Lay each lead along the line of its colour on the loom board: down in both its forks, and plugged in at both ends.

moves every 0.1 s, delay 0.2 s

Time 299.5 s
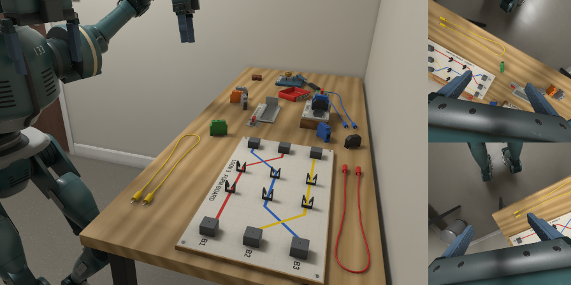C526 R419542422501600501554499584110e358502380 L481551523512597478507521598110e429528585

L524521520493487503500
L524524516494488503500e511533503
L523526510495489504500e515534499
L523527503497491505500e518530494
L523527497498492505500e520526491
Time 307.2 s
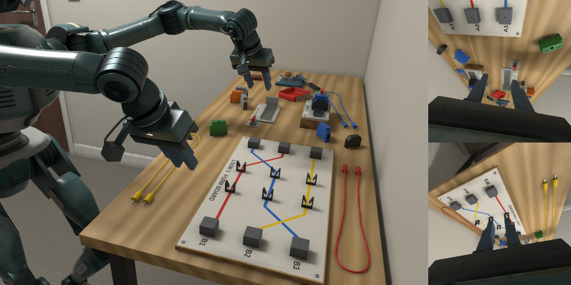C526 R486579392537586536417514554022e392532384 L533579506532587539416507554048e467535541

B501501501
B505505503
B511510506
L501502501500499500500 B517515510
B522520514
R500500500 L501501500 B527525517
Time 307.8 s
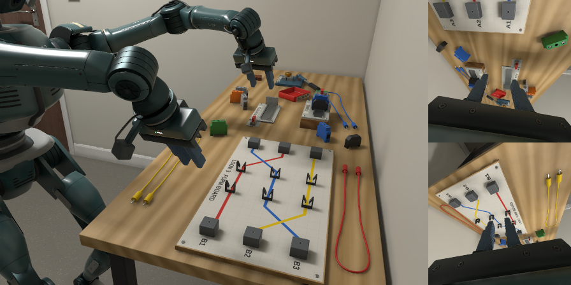C526 R493579396537586536416514552022e399532385 L538579510531586539415507552048e471535544

B532530519
B535533521
B538535523
B539537524
B540538525
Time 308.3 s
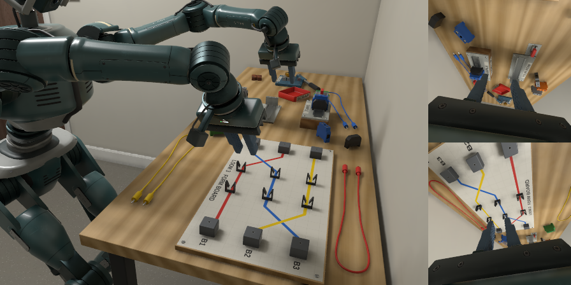C526 R519579409534586539413514547022e421532391 L556580525529586541412507547048e485535554

B541538525
B540538525
B539537524
B537535523
B534531521
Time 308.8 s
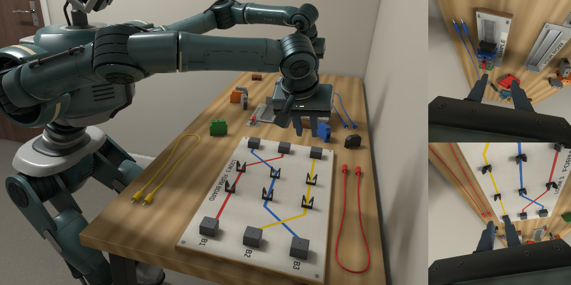C526 R557579432530586542408514538022e466532406 L583580552524586544407507537048e511535575

B530528518
B526524515
L499499500 B521519513
B515514510
B510509506
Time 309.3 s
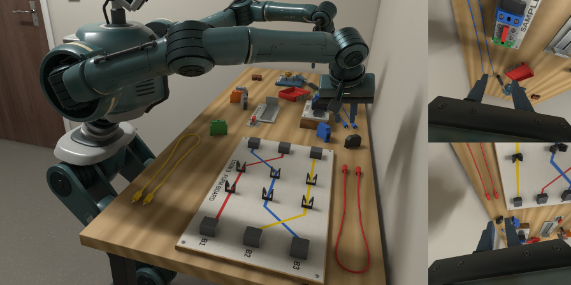C526 R581579450527586544406514532022e491532418 L599580571521587545405507531048e525535589

hold
hold
hold
hold
hold
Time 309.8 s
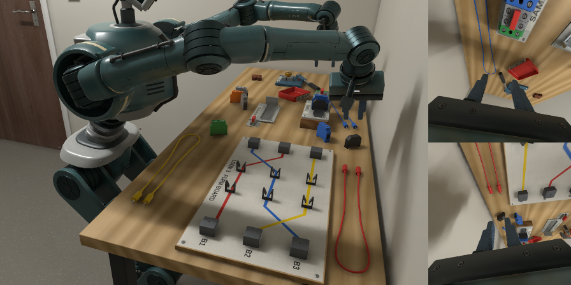C526 R584579452527586544406514531022e495532420 L600579574521586546405507530048e527535591

hold
hold
R501507501
R502515502
R504527504
R505536505
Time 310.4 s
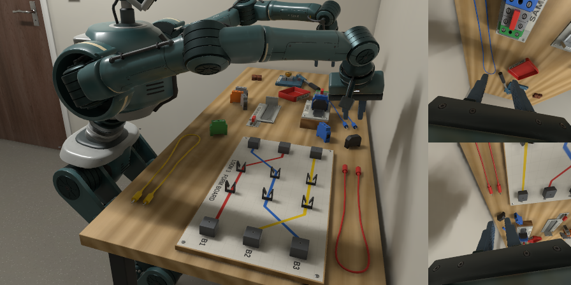C526 R584581453527586544406514531022e495534420 L600579574521586546405507530048e527535591

R506543505500501500500
R505545505
R504543505
R503540503
R502531501
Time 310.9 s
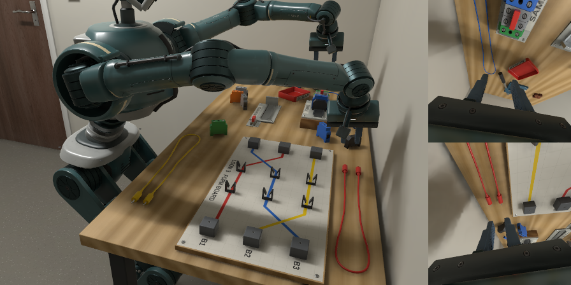C526 R587599455527586544406514531022e498542420 L601579574521586546405507530048e527535591

R501520501
R501509501
hold
R500500500
hold
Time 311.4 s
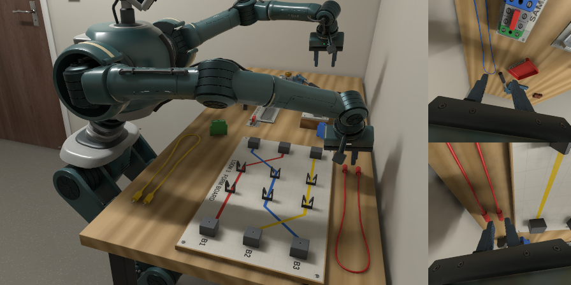C526 R588613456527586544406514532022e500551422 L601579574521586546405507530048e527535591

hold
R499502500500501500500
R498504500
R498505500
R499505500
R500506500
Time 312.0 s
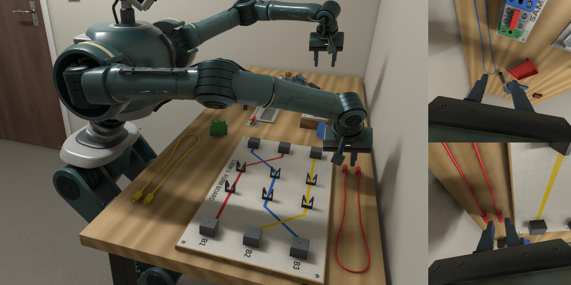C526 R587614456528586544406514532022e500551421 L601579574521586546405507530048e527535591

R500506499
R500506500
R501505502
R502505503
R502504504
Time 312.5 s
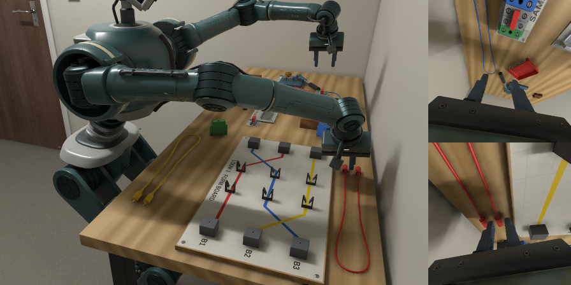C526 R587617456528586544406514532022e500552421 L601579574521586546405507530048e527535591

R503503504
R503503504
R502503504
R502503504
R500500499
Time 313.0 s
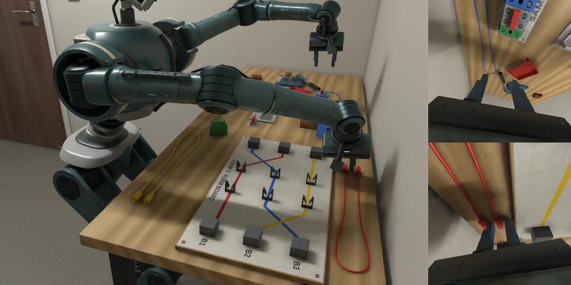C526 R588619458527586544406514532022e501555424 L601579574521586546405507530048e527535591

R499500499
hold
hold
hold
hold
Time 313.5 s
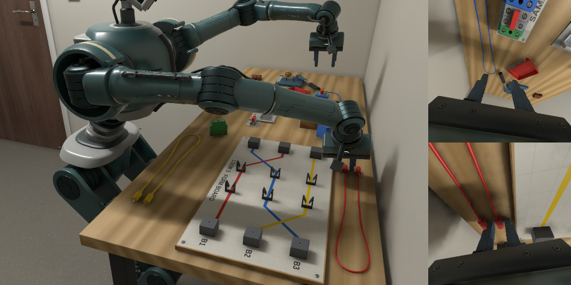C526 R588619458527586544406514532022e501555424 L601579574521586546405507530048e527535591

hold
R500500500499500500478
hold
hold
hold
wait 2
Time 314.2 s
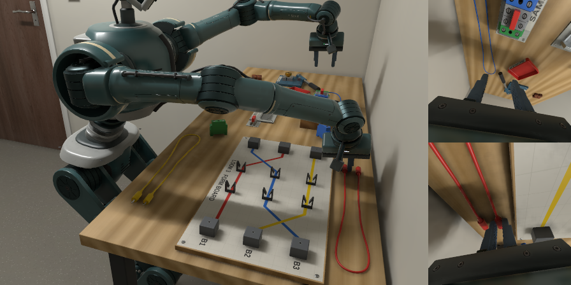C526 R588619458527586543406514532012e501554424 L601579574521586546405507530048e527535591

R499492500 L500500499
R499483500 L500500497
R497471501498496500500 L501500491
R493462503495491502500 L503500482
R489458505491485503500 L504500469
R485461506488480503500 L505500459
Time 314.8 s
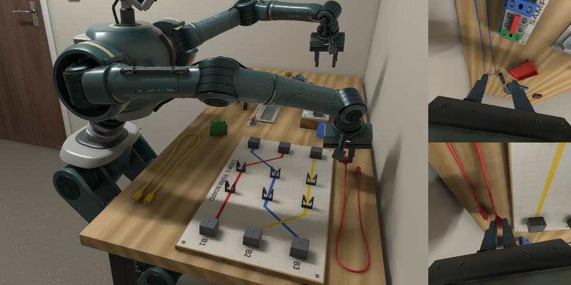C526 R587608458524588541404514526012e500547424 L601579570521586546405507530048e529535589

R481468507485476502500 L506500453
R479472508484473502500 L507501450
R479475509484473501500 L507500452500501500500
R482477508485476499500 L506500456
R486482506489482498500 L504500466
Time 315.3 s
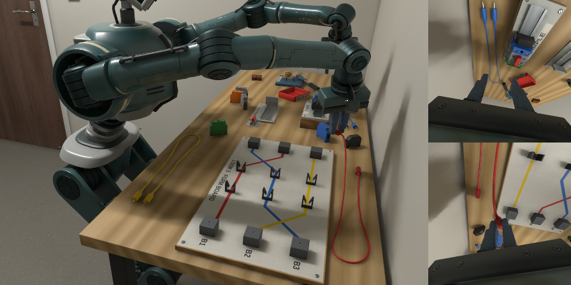C526 R577591463507597523403512479012e500536434 L605579546521586546405507530048e535535569

R492488503493488498500 L502501478500500500500
R497494502497494499500 L502500489
R499498501499498500500
L500500500
hold
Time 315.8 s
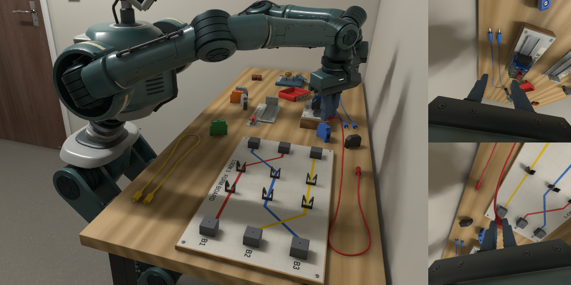C526 R573585464506599512409510459012e498530435 L606579535521586546405507531048e537536558

B500500499
B499496492
B497489480
B495481465
B493475452
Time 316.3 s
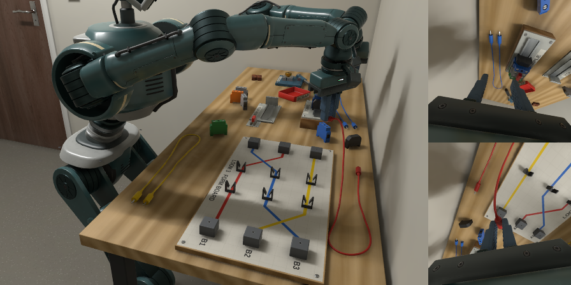C526 R571585460506599512408510461012e495530432 L606579530522586545406507533048e537536554

B491471443
B490468439
B490468438
B491469441
B492473448
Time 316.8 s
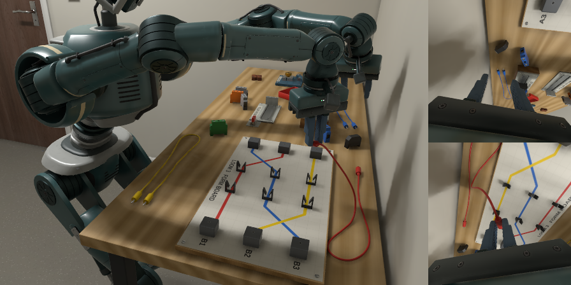C526 R549585419509599511402511481012e469530408 L597579481531586540415507552048e535536519

B494479459
B496486472
B498493487
hold
hold
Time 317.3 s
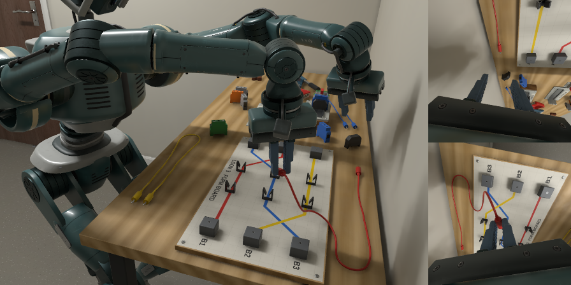C526 R530585396510599510401511494012e450530396 L586579450536586535422507563048e530536496

hold
hold
hold
hold
L501505501
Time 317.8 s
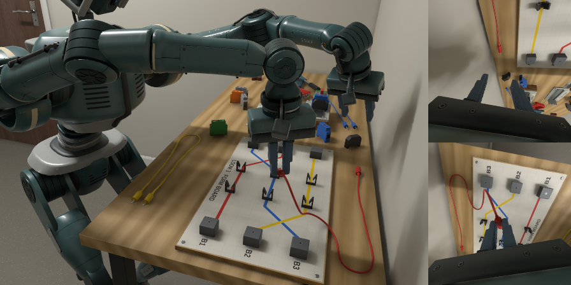C526 R530585396510599509401510494012e450530396 L586579451536586535422507563048e530536497

L503512502
L506521503
L508528504
L509533505
L510534505
L509535505
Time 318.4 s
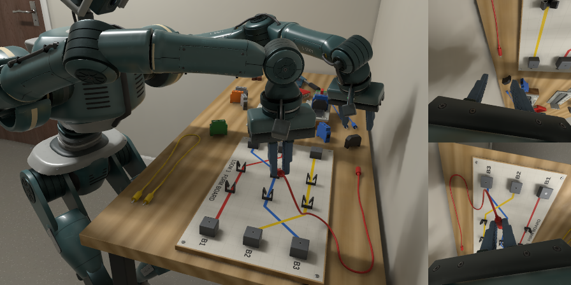C526 R530585396510599509401510494012e450530396 L589589452536586535422507563048e532541498

L508535504
L506534503
L504532502
L502524501
L501516501500499500500
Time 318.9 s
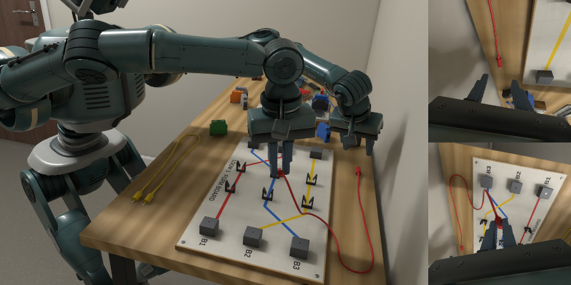C526 R530585396510599509401510494012e450530396 L593608454536586535422507563048e534550498

L500507500
hold
L500500500
hold
hold
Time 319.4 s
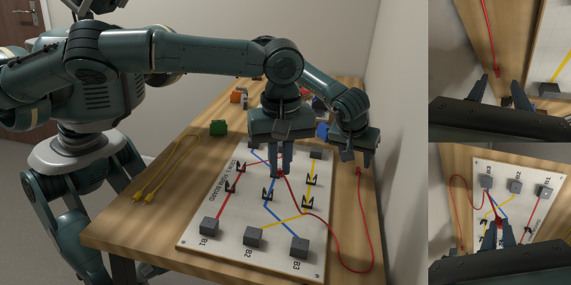C526 R530585396510599509401510494012e450530396 L594614455536586535422507562048e534552497

hold
L500501500
L500503500
L500505501
L500506501500501500500
L500506501
L500506500
L500506500
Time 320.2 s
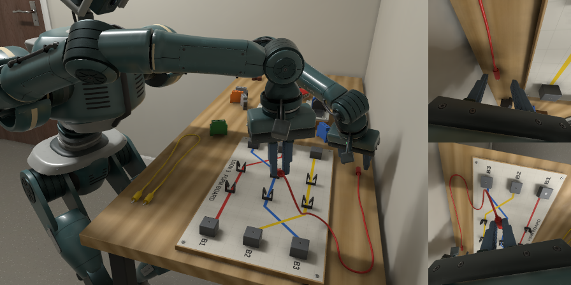C526 R530585396510599509401510494012e450530396 L594616455536586535422507563048e534554498

L500506500
L500506500
L501505501
L502504503
L503504504
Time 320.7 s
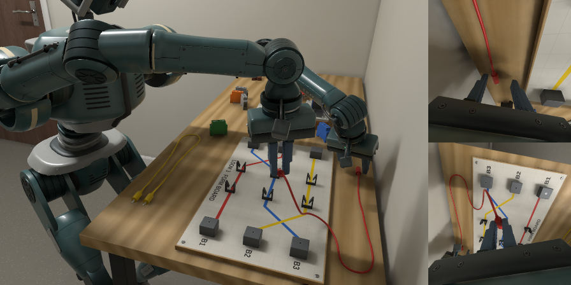C526 R530585396510599509401510494012e450530396 L594619455536586535422507563048e534555497

L503504503
L503503503
L502503503
L502503503
L500500500
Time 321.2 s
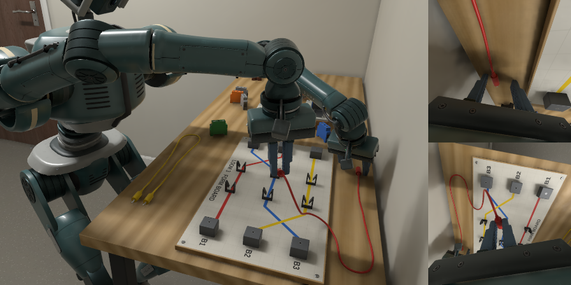C526 R530585396510599509401510494012e450530396 L595621457536586535423507563048e534556498

hold
hold
hold
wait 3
L499500500500500500460
L499500500500500500460
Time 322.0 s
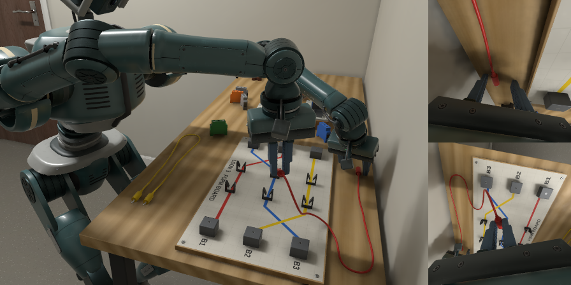C526 R530585396510599509401510494012e450530396 L595621457536586535422507563048e534556498

L500500500500500500460
L501500500500500500467
L500500500
hold
hold
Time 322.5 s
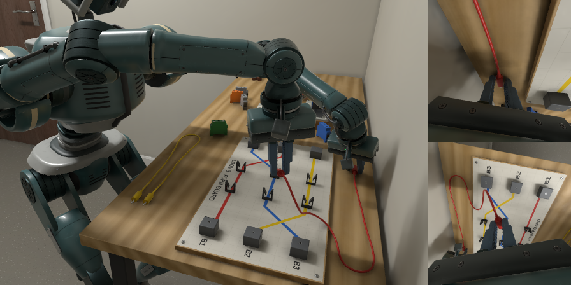C526 R530585396510599509401510494012e450530396 L595620457536586535422507563013e534556498

hold
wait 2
R496499496498496500500 L500492500
R491497490495491500500 L499483501
R483494482490485499500 L498471501497499502500
R476492476487479498500 L496462502493498506500
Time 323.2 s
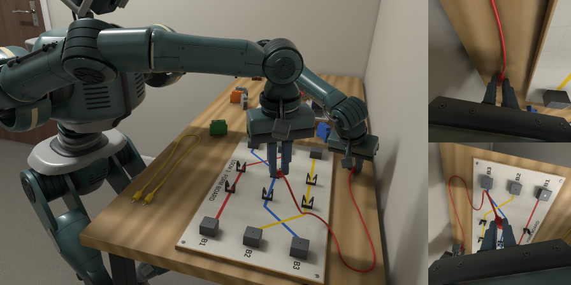C526 R529585394509599507401510487012e448528395 L595617457536586535423507563012e534554499

R473490472485474496500 L492459503487496511500
R471489469484472495500 L489460503481495515500
R472489469484471493500 L487465504477494518500
R472489471485471491500 L486468504474493519500
R473489472487471490500e446496468 L485470505472492519500
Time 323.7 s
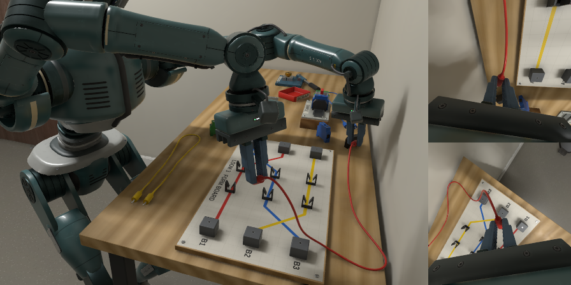C526 R516580381518598487416509447012e435518386 L591599458518597516418506556012e535547508

R474488473488471489500 L485471506472492518500
R475489473490472487500 L485473506472493516500
R475488475491472486500 L485473506471492515500
R474488476493471485500 L486472507469492515500
R474487476494471484500 L487471507469492514500
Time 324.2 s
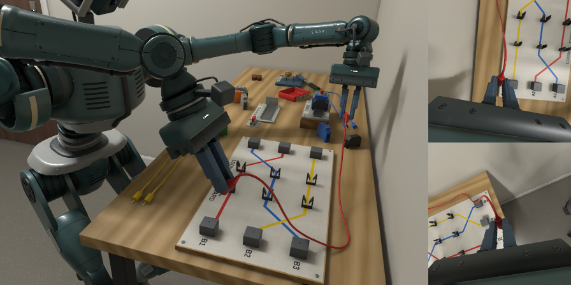C526 R502574366547586483456506410012e406516370 L583584461488593466409503542012e536547528

R474489477496472484500 L488470506471492512500
R476490480498474485500 L489470505473493511500e487510537
R482492484499480488500 L493477505479494508500
R488494490499487492500 L496485504486496505500
R495497495499493496500 L498492501493498502500
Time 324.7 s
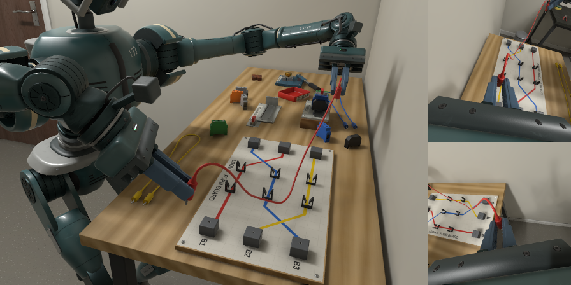C526 R489568355573568506506503400012e376534359 L576568464479558422404500527012e531554550

hold
R500500500
hold
hold
hold
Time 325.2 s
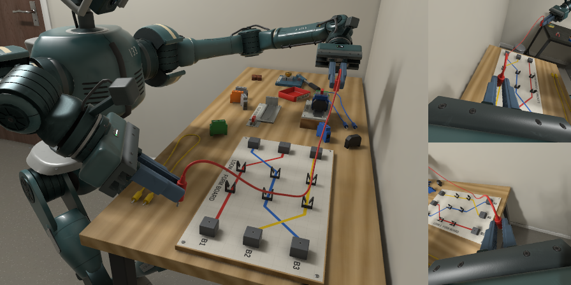C526 R487567353576564512515502401012e372540358 L575566464479550416403500524012e529556555

B498500503
B491500514
L500500501 B481500530
L500499502499500500500 B470499547
B462499559
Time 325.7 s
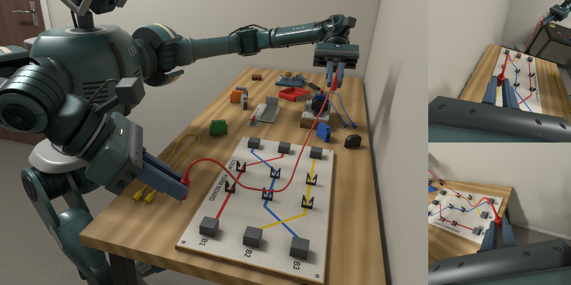C526 R489567358575564516519502402012e374540359 L573566473483551416402499520012e523556562

L499499501 B458498567
B458498567
B461498561
B467499551
B478500536
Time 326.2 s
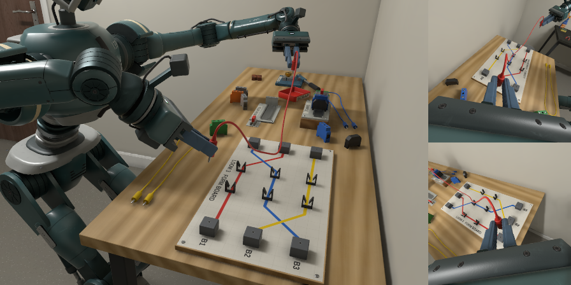C526 R498567388570564531539502408012e384539363 L556566518501550413400500499012e493556591

B489500518
hold
hold
hold
hold
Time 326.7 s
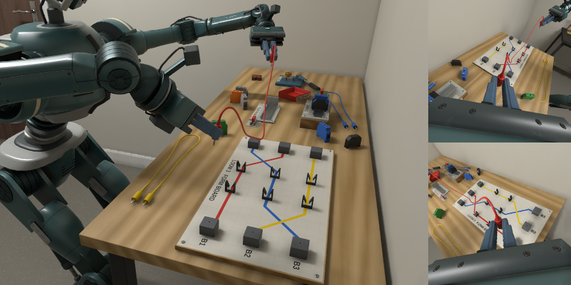C526 R500567400567564537547502412012e389540367 L546566535508550414400500490012e472556605

hold
L500500500
hold
hold
R498501497500499499500 L499501498
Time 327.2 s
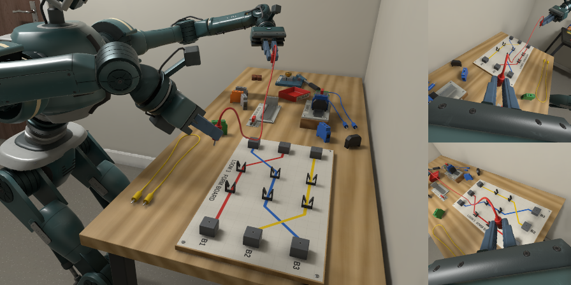C526 R500567400567564537547502412012e389540367 L546566535508550414400500490012e472556605

R496502493501498499500 L497502495
R493504487501496499500 L494504491
R491506481501494498500 L492506487500501500500
R488507476502493497500 L490508483
R485509471502491496500 L488510480500501500500
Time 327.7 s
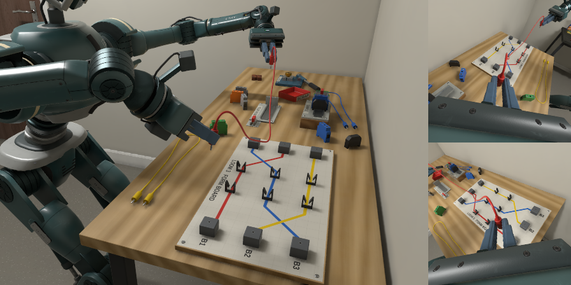C526 R497568395566562542552502415012e387543366 L544567531508550414400500491012e471557606

R482511468503489495500 L486512477500502500500
R482513466503489495500 L485513476
R483513468503489496500 L486514477500502500500
R485512473503490496500 L488513481
R488511479502491497500 L491512485
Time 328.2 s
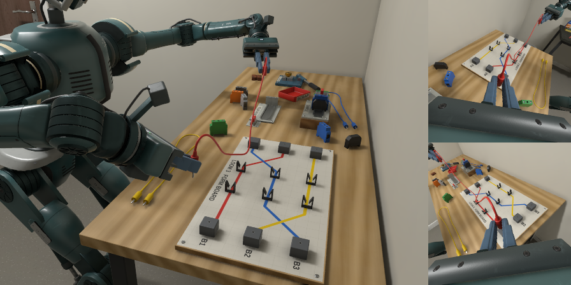C526 R489574380563555555565501424012e382550364 L537573521506550414400500493012e471558607

R491510484501493498500 L493510489500501500500
R494507490501495498500 L496508493
R497506494501497499500 L497506496
L499503498
L500501500
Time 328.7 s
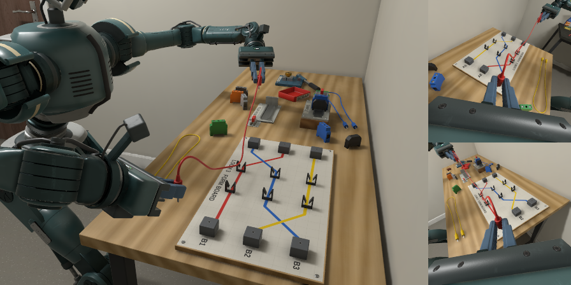C526 R484579371557550565575500434012e383554364 L533579514504550414400500495012e471560606

hold
L500500500
hold
hold
hold
